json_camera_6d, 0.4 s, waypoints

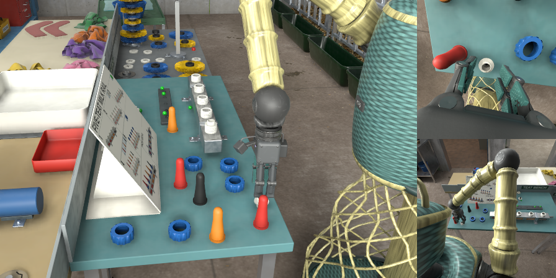R 143 119 1091, -2 87 49, 1 -49 87, 50. Base. Camera 717, 2 -87 -50
{"arm": {"position": [0.143, 0.119, 1.091], "rotation": [-1.000, -0.018, -0.001, 0.008, -0.495, 0.869], "gripper": 0.050}, "base": [0.000, 0.000, 0.000]}

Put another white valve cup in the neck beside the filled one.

{"arm": {"position": [0.143, 0.143, 1.103], "rotation": [-1.000, -0.017, -0.001, 0.008, -0.495, 0.869], "gripper": 0.050}, "base": [0.000, 0.000, 0.000]}
